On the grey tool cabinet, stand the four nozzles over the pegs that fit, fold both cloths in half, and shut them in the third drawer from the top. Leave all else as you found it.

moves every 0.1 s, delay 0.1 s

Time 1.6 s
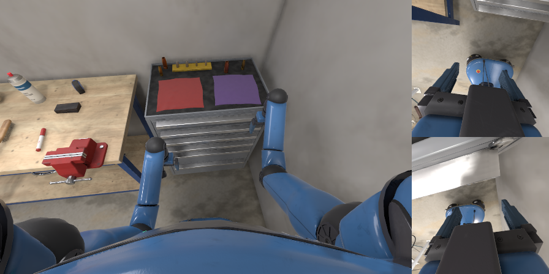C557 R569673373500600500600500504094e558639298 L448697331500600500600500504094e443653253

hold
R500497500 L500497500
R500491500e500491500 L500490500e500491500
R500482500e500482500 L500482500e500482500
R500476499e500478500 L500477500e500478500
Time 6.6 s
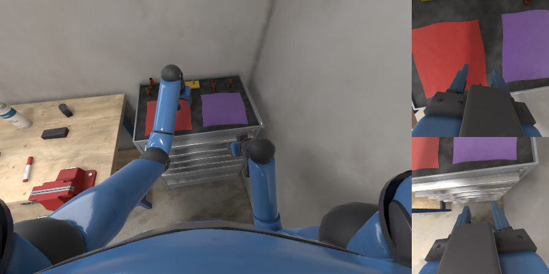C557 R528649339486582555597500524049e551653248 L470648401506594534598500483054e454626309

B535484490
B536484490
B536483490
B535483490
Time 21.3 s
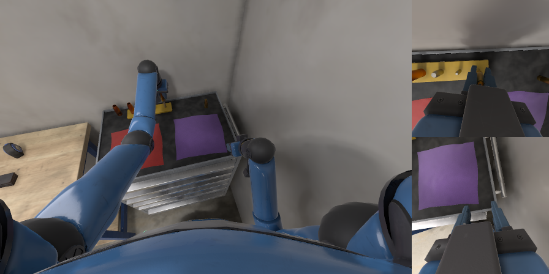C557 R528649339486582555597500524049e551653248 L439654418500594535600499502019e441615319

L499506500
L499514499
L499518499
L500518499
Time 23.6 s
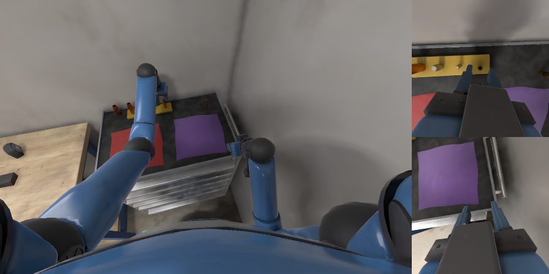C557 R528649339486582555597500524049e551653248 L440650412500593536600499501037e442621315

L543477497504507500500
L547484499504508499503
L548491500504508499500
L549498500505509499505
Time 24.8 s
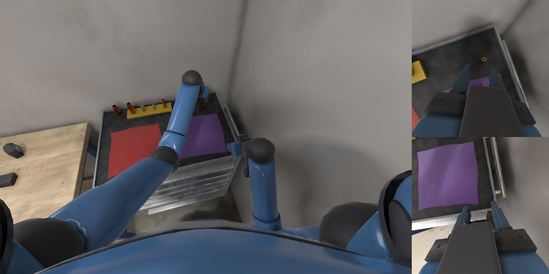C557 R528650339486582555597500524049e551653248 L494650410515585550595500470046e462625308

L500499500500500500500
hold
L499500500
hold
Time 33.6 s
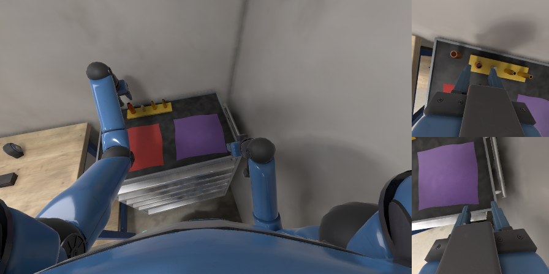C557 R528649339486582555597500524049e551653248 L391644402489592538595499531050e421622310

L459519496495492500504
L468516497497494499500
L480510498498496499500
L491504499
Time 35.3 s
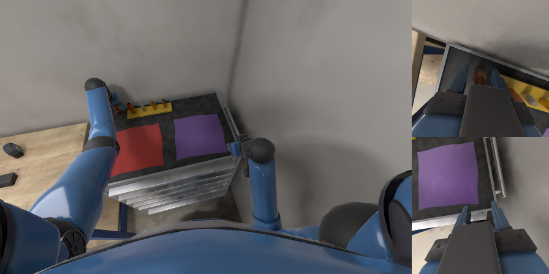C557 R528650339486582555597500524049e551653248 L374669406486594531592500540054e413614314

L500499500
L501499500500500500460
L501499500500500500460
L500500500500500500460
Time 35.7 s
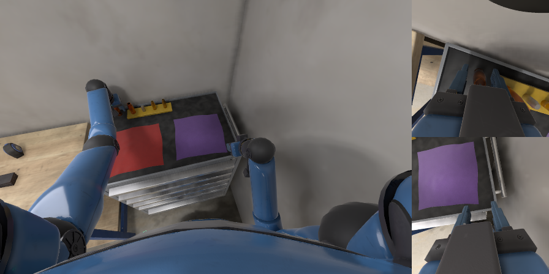C557 R528649339486582555597500524049e551653248 L374669407486594532592500540054e413614314

hold
hold
L500499500500500500460
hold
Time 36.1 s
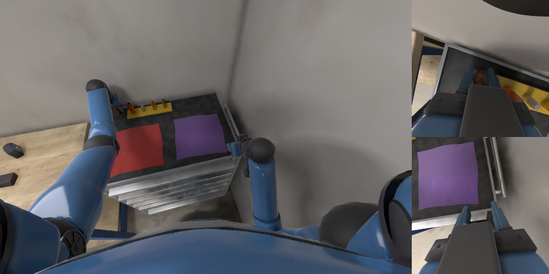C557 R528650339486582555597500524049e551653248 L374669407486594532592500540026e413614314

hold
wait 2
L500499499
hold
hold
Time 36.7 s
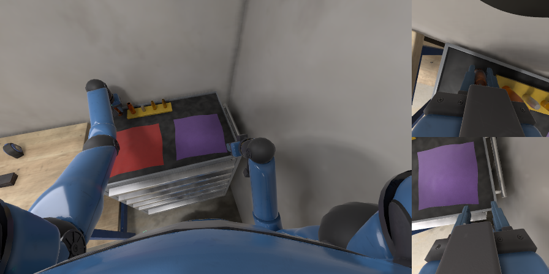C557 R528650339486582555597500524049e551653248 L374669406486594531592500540026e413614314

hold
hold
hold
L500498500
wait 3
L500486500
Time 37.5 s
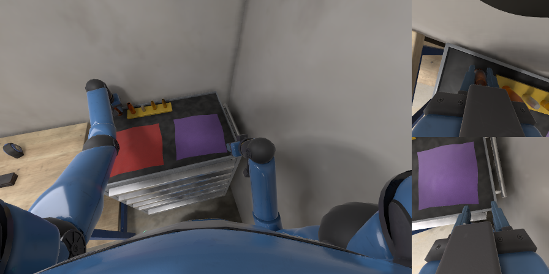C557 R528650339486582555597500524049e551653248 L374669407486594531592500540026e413614314

L500471500
L500460500
L503455499500501500500
L513458501500503500500
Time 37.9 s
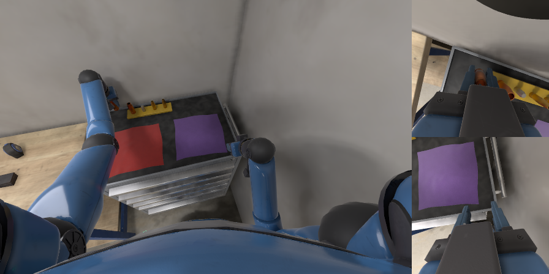C557 R528650339486582555597500524049e551653248 L374653407486594532592500539026e413612315

L526465503500504499500
L538479504499506499500
L545492505499507500500
L548499506500508500500
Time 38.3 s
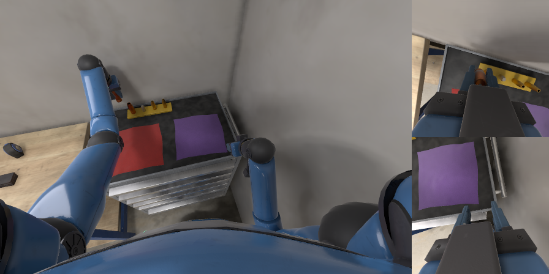C557 R528649339486582555597500524049e551653248 L387643408489594532595500532026e417612317

L547501505500508500500
L541507504500507500500
L533515503500506500500
L519521502
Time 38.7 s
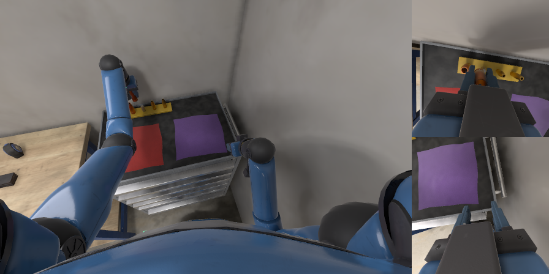C557 R528650339486582555597500524049e551653248 L408647410493594533598500520026e427617316

L507520501
L501512500
hold
L500499499
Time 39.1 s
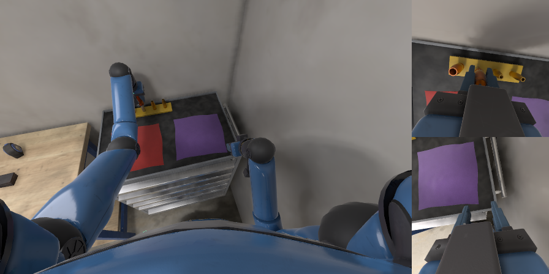C557 R528650339486582555597500524049e551653248 L410653411493594533598500520026e429618315

hold
hold
hold
L499506500
L499514500
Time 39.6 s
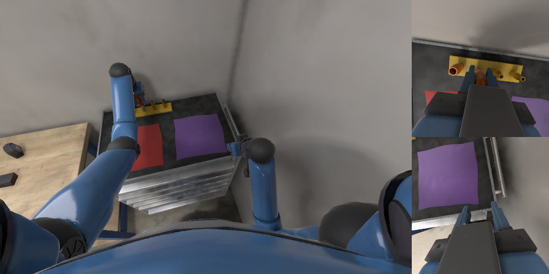C557 R528650339486582555597500524049e551653248 L410653411493594533598500520026e429619315

L499518500
L500518500
L500520499
L500520499
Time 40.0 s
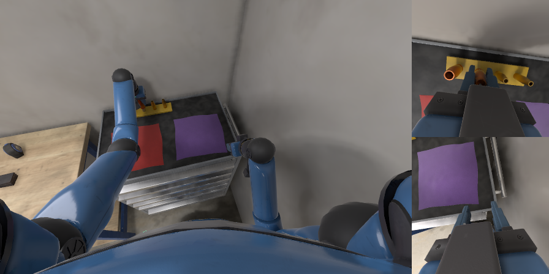C557 R528650339486582555597500524049e551653248 L409661411493594533598500520026e429620314

L500512499
hold
L500500500
hold
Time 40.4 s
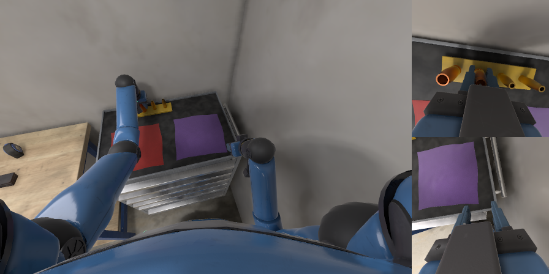C557 R528649339486582555597500524049e551653248 L409666411493594533598500520026e429621313

R499500501500499500500 L500501500500500500516
R493501505499495498500
R486503510498491495500 L500498499
R480504514498487493500 L501486495
R477505515497485493500 L502471490500501500500
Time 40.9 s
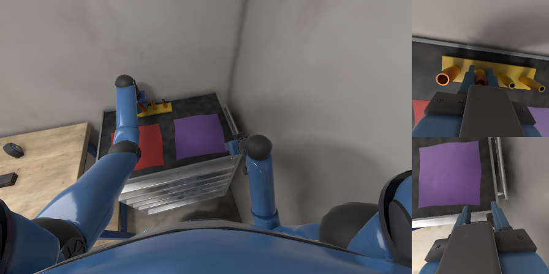C557 R524651342485584552594496533049e549653255 L409665410493594533598500520041e429622313

R476505515497484493500 L504464484500505501500
R477505515497484492500 L506466481499508502500
R477504516497484492500 L507481483498513503500
R477504516497484492500 L507497487497517503500
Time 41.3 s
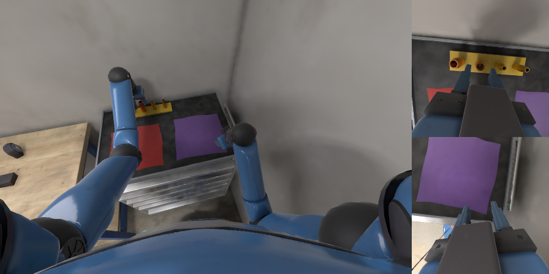C557 R513653349484588544582487556049e544652267 L411650404494594534599502511042e430625310

R476505517497483492500 L507505489497518504500
R476506517497484493500 L506505489498517504503
R477505516497484493500 L507505488498517504500
R477504515497484492500 L507504489498518504500
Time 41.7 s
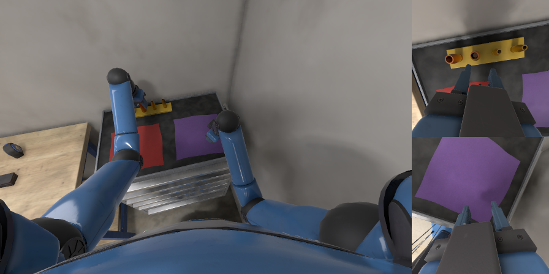C557 R504655356484592536566482573049e539649275 L414652399497595532599508487042e430627307

R477504515498484492500 L507504488497518504500
R478504516498484493500 L506504488497518504500
R478505517497484493500 L506504489498518504500
R478505517497484492500 L507505489498517504500
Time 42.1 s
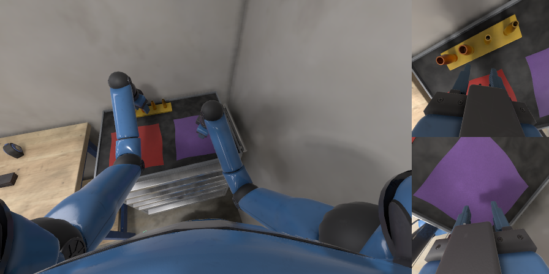C557 R493658364488595528540479589049e530642288 L417654393500596529589513457045e431631304

R477504516497484492500 L507505489498517504500
R477504516497484493500 L506504489498518504500
R478504516498484493500 L506504488498518504500
R479504515498485493500 L507504488498517504503
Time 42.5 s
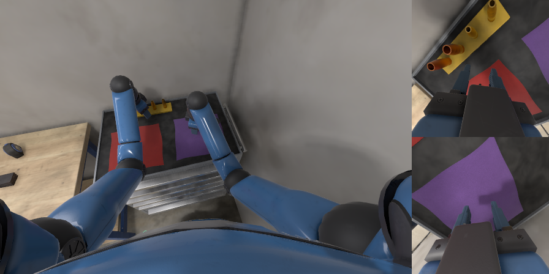C557 R482660371494598520514481597049e522635297 L420656388501597526573517434045e433633301

R482503513498487494500 L507505488498517504500
R487502510498490495500 L506505489498518504500
R494501505 L506504489498518505500
L507504488498517505500
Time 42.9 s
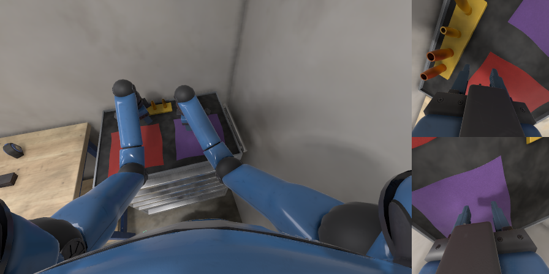C557 R476662377499599516495484599049e517628303 L423658383501597523551519416048e434636298

L507504488498517504500
L506504488498518504500
R500499500500499500500 L506505488497518504500
L506504489498517504500
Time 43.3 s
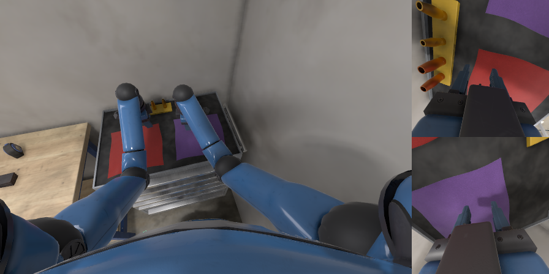C557 R475662377499599517495483598049e517628303 L426661378500598519525519405048e436638295

L505503492499514503500
L504503493498510502500
L502501496499505501500
hold
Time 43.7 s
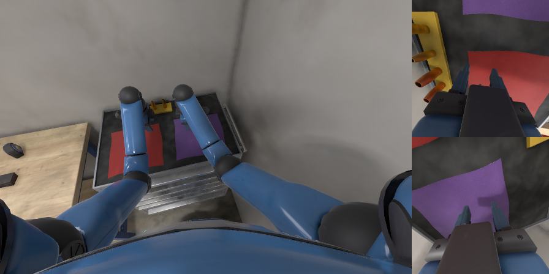C557 R475662377499599517494483598049e517628303 L428662374500599517505517402048e437639293

hold
B499501501
B495505510
B486512526
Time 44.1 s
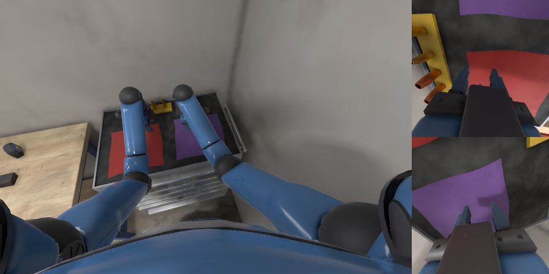C557 R475662377499599517495483598049e516628303 L428662374500599517505517402048e436639293

L497499497500500500500 B477519540
B473523548
B473524549
B477520541
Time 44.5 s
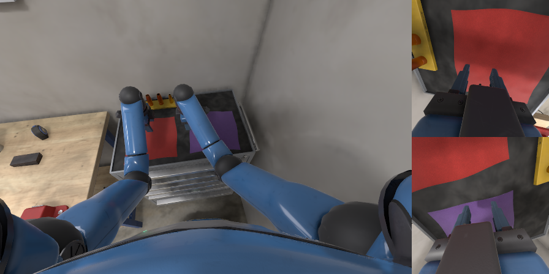C557 R475662377499599516494484598049e514628302 L428662374499599517505517402048e434639291

B485512527
R507502504
hold
hold
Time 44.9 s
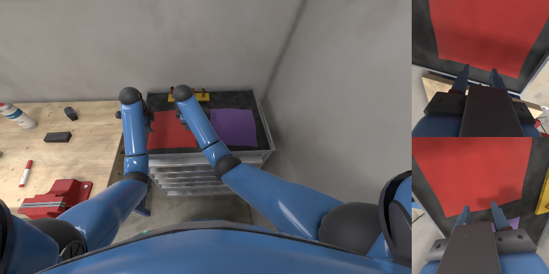C556 R476661377500599517494483598049e518628304 L428662375500598517505517402048e438640295

hold
hold
L496499496
hold
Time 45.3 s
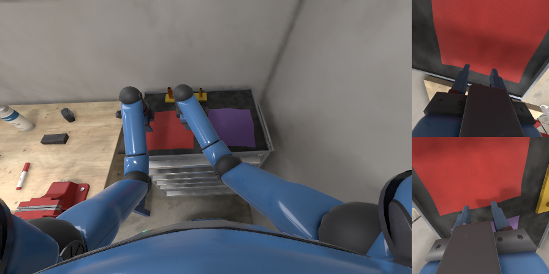C557 R475662377499599516495483598049e517628303 L428662374500599517505517402048e437639293

hold
hold
hold
R500509502495500500500 L498509502495500500500
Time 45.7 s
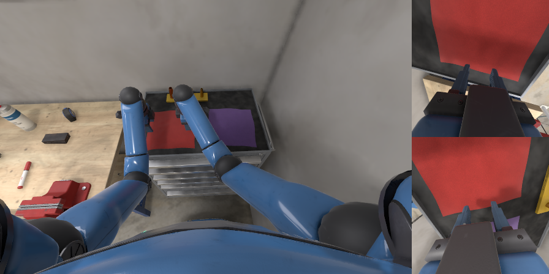C557 R475662377499599517495483598049e516628303 L428662374499599517505517402048e436639293

R500518503491500499500 L496518502491500499500
R501522505490500499500 L496522504490499499500
R501523505491500500500 L497523505490499500500
R501520504494500500500 L499520503494500500500
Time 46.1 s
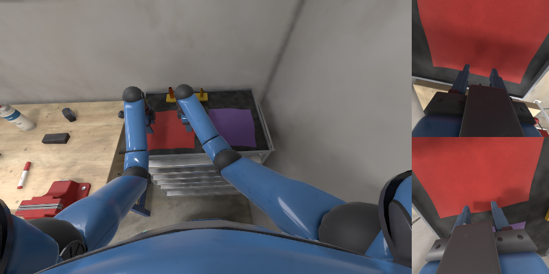C557 R476670379500600504494496600049e516622309 L427670376500600504506504400048e436635299

R502514501498500500489 L501513501498500500489
R501506499 L501506499
R501504498500500500490 L500504498500500500490
R500503500 L500504500500500500490
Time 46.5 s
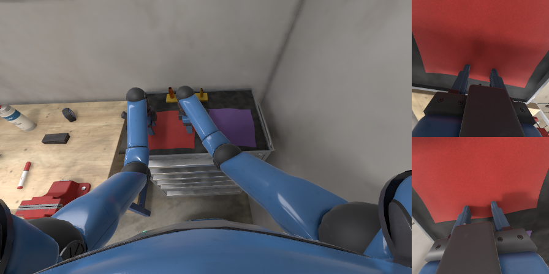C557 R476674380500600500494500600044e515621311 L426674377500600500506500400037e436635301

R500503502500500500490 L500503501500500500490
R500502502500500500490 L500503501500500500490
R500502501500500500490 L500502501500500499490
L500502501500500499490
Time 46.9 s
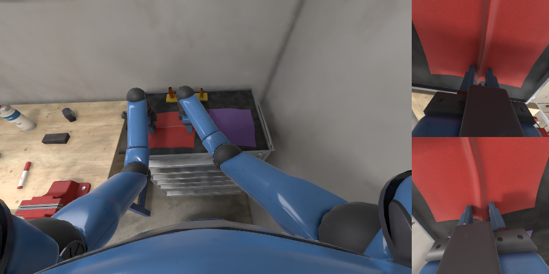C557 R476674380500600500494500600038e516621310 L426674377499600500506500400027e436635300

R500502501500500500490 L500502501500500500490
R500502501500500500490 L500502501500500500490
R500502501500500500490 L500502501500501500491
R500502501500500500490 L500502500500501500491
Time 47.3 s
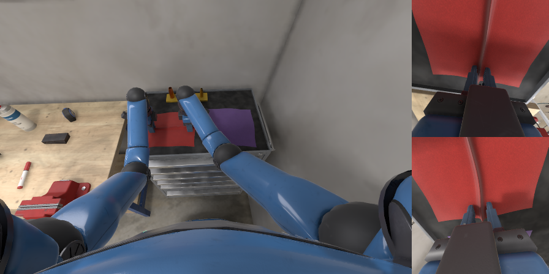C557 R476674380500600500494500600019e516621311 L427674377500600500506500400017e436635300

R500502500500500500491 L500502500500500500491
R500502500500500500491
R500501500500500500491 L500501500
R500495500500500500492 L500495500500500500495
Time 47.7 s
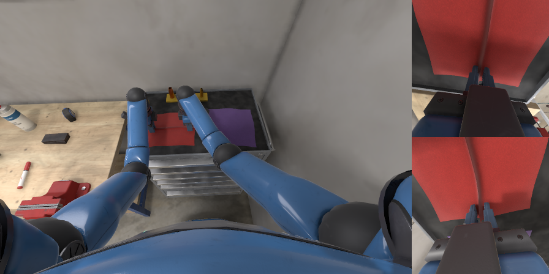C557 R476674380500600500494500600009e516621311 L427674377500600500506500400007e436635300

R500489499 L500489499
R500491499500500500492 L500491499
R500496499 L500496499
hold
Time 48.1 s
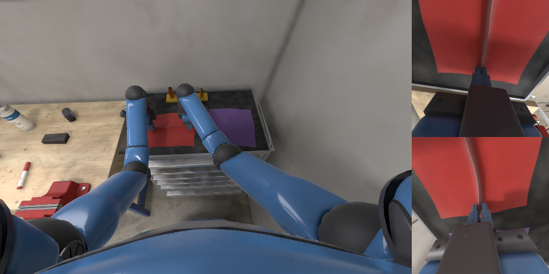C557 R476671379500600500494500600003e516621310 L427671376500600500506500400002e436635300

hold
hold
hold
hold
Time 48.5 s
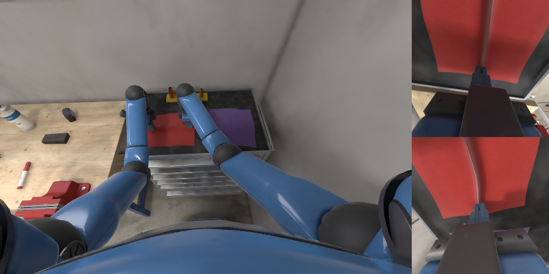C557 R476671379500600500494500600002e516621310 L427671376500600500506500400002e436635300

hold
R499499499 L500500499
hold
hold
hold
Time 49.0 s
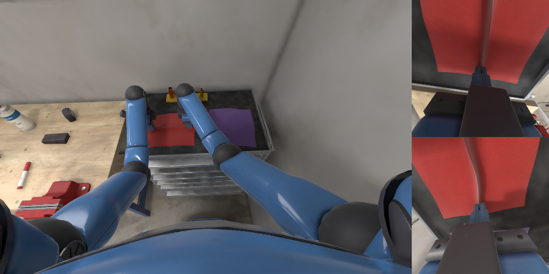C557 R476671379500600500494500600002e515621310 L427671376500600500506500400002e436635300

R500488503505500501500 L499488503505500500500
R500476507510500501500 L499475508510500500500
R500467511513500501500 L499466511513500500500
R500461515515500501500 L499461515515500501500
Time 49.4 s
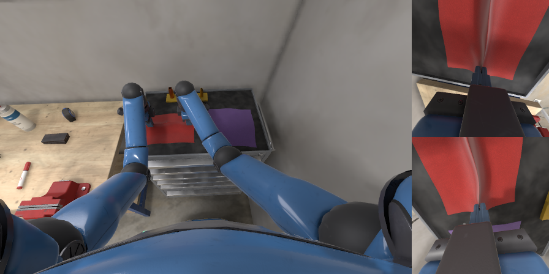C557 R476664381499600510494490599002e516623308 L426664379500599510506510401002e436635299

R499459521516501500500 L498459521516500501500
R499460524515501500500 L498460526515500501500
R499466522515500501500 L498466523515500501500
R499478513515500501500 L500478514515501501500
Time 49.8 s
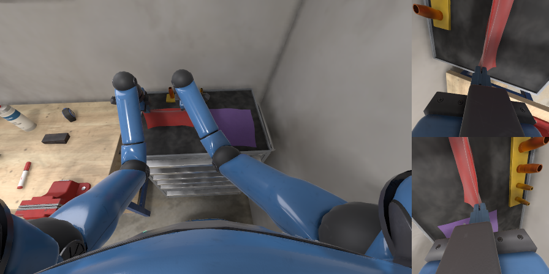C557 R475644392498593535495464593002e515622309 L425644389498593536505536407002e435633302

R500502493513501500500 L501501494513501500500
R501523475510501500500 L501523474509500500500
R502530466508500500500 L501530466508500501500
R502529466507500501500 L502528467507500501500
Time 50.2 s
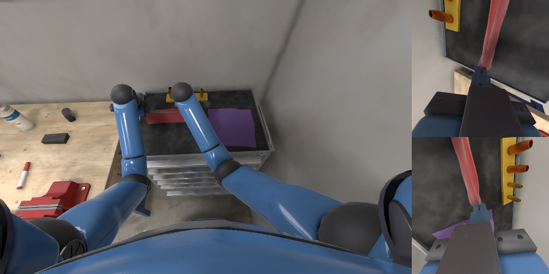C557 R476651384498587550496450586002e518634295 L426651382498586550504550414002e437643286

R502528469506500501500 L502527469505500500500
R502527471505500500500 L502527470505500500500
R502525471505500500500 L502526471506500500500
R501523471506500500500 L502524471506500500500
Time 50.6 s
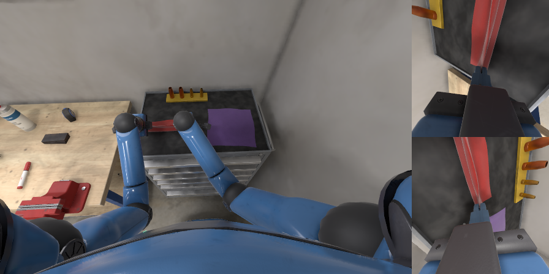C557 R476661372497582557496443582002e523643283 L426661370498583556504556418002e439650270

R501519474508500500500 L501519474508500501500
R501515477510500500500 L501515478511500501500
R501511481513500501500 L501511481513500500500
R501508485515500501500 L501507484515500501500
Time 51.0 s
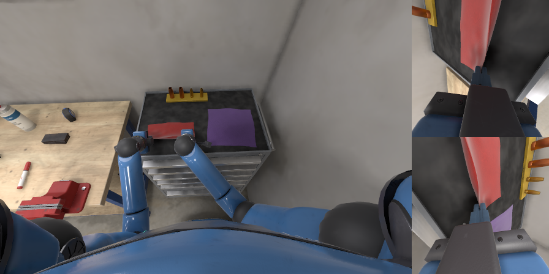C557 R477669360497572569497431572002e534650266 L427670358497572569504569428002e443653243

R501506488513500501500 L501505487513500501500
R500504490510500501500 L501503490510500500500
R500502495506500500500 L500502495506499500500
hold
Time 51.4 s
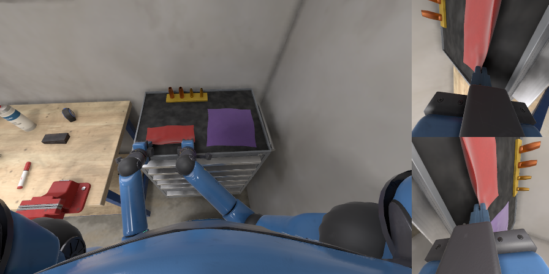C557 R477671356496560580497420560002e539652259 L427671354496560580503580440002e446652231

hold
hold
hold
hold
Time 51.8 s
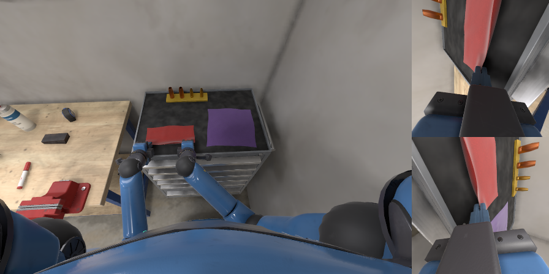C557 R477671356496560580497420560002e539652259 L427671354496560580503580440002e446652230

R500500499500500500514 L500499500500500500514
L500500500
R500500500
hold
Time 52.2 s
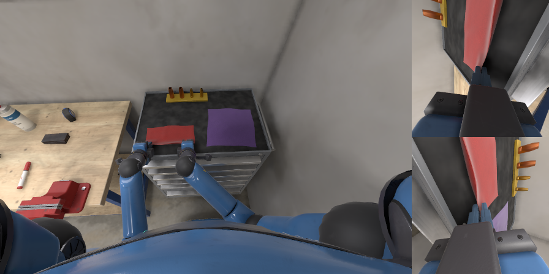C557 R477671356496560580497420560015e539652259 L427671354496560580503580440011e446652231

hold
hold
R501497495 L501497495
R503485489 L502485489
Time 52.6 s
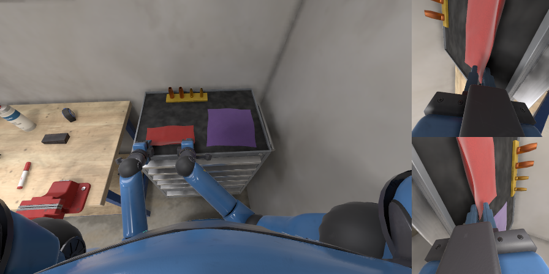C557 R477670355496560580497420560016e539652259 L427670353496560580503580440016e446652230

R511478491496500500504 L512478491497501500504
R526482499492501500500 L528482499492501500500
R539490508490501500508 L541489510489501500508
R545497514488501500500 L547496517488501500500
